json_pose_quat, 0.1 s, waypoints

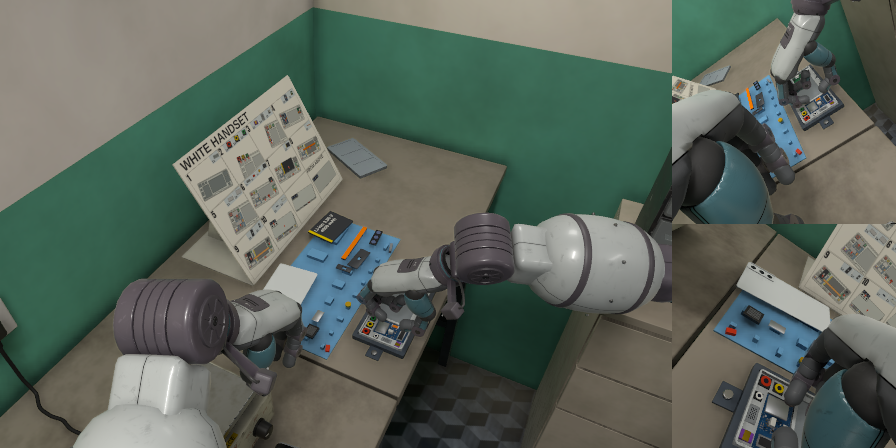R 561 -435 26, 0 0 -100, 100 -6 0, 11, tips 24 36 133, 26 80 135, 9 54 93. L 641 -190 154, 0 0 -100, -2 100 0, 30, tips 21 -33 153, 30 -83 155, 6 -83 154. Base. Camera 368 145 786, 35 -66 -66, -88 -47 0
{"right": {"position": [0.561, -0.435, 0.026], "rotation": [0.000, -0.728, -0.685, 0.001], "gripper": 0.011, "thumb": [0.024, 0.036, 0.133], "index": [0.026, 0.080, 0.135], "middle": [0.009, 0.054, 0.093]}, "left": {"position": [0.641, -0.190, 0.154], "rotation": [0.001, 0.011, -1.000, 0.001], "gripper": 0.030, "thumb": [0.021, -0.033, 0.153], "index": [0.030, -0.083, 0.155], "middle": [0.006, -0.083, 0.154]}, "base": [0.000, 0.000, 0.000]}

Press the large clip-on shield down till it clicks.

{"right": {"position": [0.560, -0.435, 0.013], "rotation": [0.001, -0.728, -0.685, 0.004], "index": [0.026, 0.081, 0.135]}, "left": {"position": [0.641, -0.189, 0.154], "index": [0.030, -0.083, 0.154]}}
